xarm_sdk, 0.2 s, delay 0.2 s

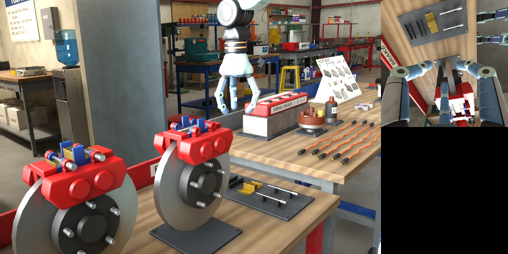R 461 28 1034, -1 1 -100, -79 62 1, 55, tips 0 -36 147, 30 18 147, -31 18 147. Base. Camera -156 696 1226, 75 -61 -26, -64 -77 -5
arm.set_servo_cartesian([460.7, 27.8, 1033.8, 179.5, 0.1, -128.3])
arm.set_gripper_position(329)
arm.move_thumb(0.0, -35.6, 146.6)
arm.move_index(30.3, 17.5, 146.5)
arm.move_middle(-30.9, 18.2, 146.6)
base.move(0.0, 0.0, 0.0)

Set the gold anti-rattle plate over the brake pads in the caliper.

arm.set_servo_cartesian([479.7, -17.0, 954.3, 179.8, -0.3, -145.6])
arm.set_gripper_position(332)
arm.move_thumb(0.0, -35.2, 146.4)
arm.move_index(30.3, 18.0, 146.1)
arm.move_middle(-30.8, 18.5, 146.8)
base.move(-0.1, 0.1, 0.0)
